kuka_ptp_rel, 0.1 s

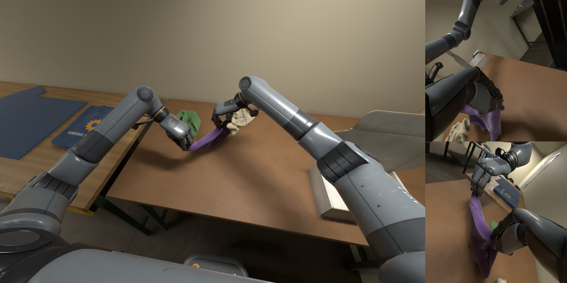R joints 64 23 -47 66 93 -69 -51, 638 53 148, 1 12 -99, -4 99 12, 0, tips 16 39 123, 24 53 125, 6 54 124, -13 48 121. L joints 26 50 -16 105 101 -92 -70, 497 185 146, 3 -15 -99, 32 94 -13, 0, tips 16 -37 124, 24 -50 125, 6 -51 125, -13 -48 121. Torso joints 712. Base. Head 9 49. Camera 128 12 624, 65 10 -75, 15 -99 0

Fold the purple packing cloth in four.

R: PTP_REL {A1 -1.94, A2 1.69, A3 -0.27, A4 3.14, A5 -0.70, A6 0.42, A7 0.63}
L: PTP_REL {A1 -1.21, A2 -0.24, A3 -1.03, A4 2.01, A5 -1.67, A6 1.41, A7 1.06}
